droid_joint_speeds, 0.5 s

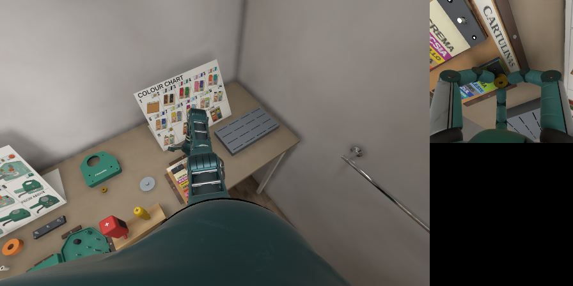R joints -18 40 41 18 -110 33, 512 162 33, 10 -2 -99, 97 -23 11, 26, tips 0 -23 136, 18 10 135, -18 10 135. Torso joints 810. Base. Head 9 57. Camera 100 11 831, 53 8 -84, 15 -99 0

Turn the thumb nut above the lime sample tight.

[-0.20, 0.01, -0.03, -1.17, 0.05, -2.14, 0.81, 0.000, 0.000, 0.000, 0.000, 0.000, 0.000, 0.000, 0.000, 0.000, 0.000, 0.000, 0.000, 0.000, 0.00, 0.00]
